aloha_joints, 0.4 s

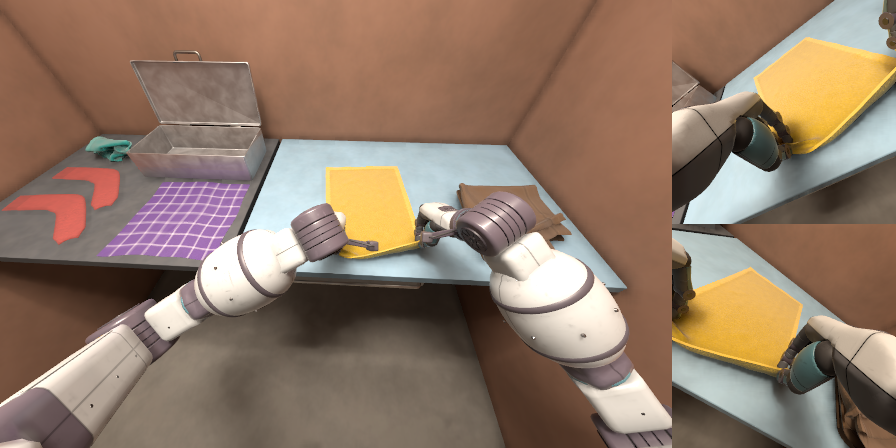R joints 40 40 -18 135 26 -93 36, 591 -214 911, 5 0 -100, 100 6 5, 0, tips 22 52 151, 28 70 154, 6 64 151. L joints 59 29 -52 130 12 -103 60, 583 25 874, 3 0 -100, -100 -1 -3, 0, tips 24 -52 151, 34 -71 153, 5 -69 152. Torso joints 452. Base. Head 3 49. Camera 208 4 1406, 66 3 -75, 5 -100 0
[1.024, 0.507, -0.913, 2.268, 0.216, -1.796, 1.043, 0.00, 0.024, -0.052, 0.151, 0.034, -0.071, 0.153, 0.005, -0.069, 0.152, 0.702, 0.694, -0.322, 2.362, 0.452, -1.621, 0.636, 0.00, 0.022, 0.052, 0.151, 0.028, 0.070, 0.154, 0.006, 0.064, 0.151, 0.452, 0.000, 0.000, 0.000, 0.048, 0.851]

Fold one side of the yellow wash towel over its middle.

[1.057, 0.489, -0.883, 2.260, 0.258, -1.830, 1.023, 0.00, 0.026, -0.081, 0.136, 0.029, -0.049, 0.143, 0.006, -0.062, 0.149, 0.719, 0.692, -0.321, 2.358, 0.467, -1.641, 0.635, 0.00, 0.026, 0.084, 0.135, 0.029, 0.045, 0.143, 0.006, 0.058, 0.148, 0.452, 0.000, 0.000, 0.000, 0.048, 0.851]
